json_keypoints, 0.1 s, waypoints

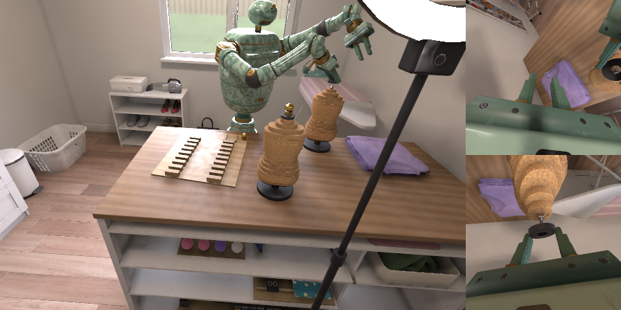R 610 -19 1167, 31 62 -72, -90 44 -1, 44. L 697 19 1285, 66 -27 -70, -71 7 -70, 29. Base. Camera 1149 -1144 1443, -62 57 -53, 66 75 5
{"right": {"points": [572.0, -94.2, 1252.8, 638.3, -33.3, 1167.2, 581.0, -5.2, 1166.7]}, "left": {"points": [617.3, 51.3, 1369.1, 679.6, 20.5, 1268.3, 714.1, 16.9, 1302.6]}, "base": [0.0, 0.0, 0.000]}

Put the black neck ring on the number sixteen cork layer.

{"right": {"points": [573.8, -90.6, 1238.9, 637.8, -28.2, 1153.3, 582.4, -2.1, 1152.7]}, "left": {"points": [617.0, 51.2, 1369.4, 679.3, 20.4, 1268.6, 713.9, 16.8, 1302.9]}, "base": [-0.1, -0.1, 0.000]}
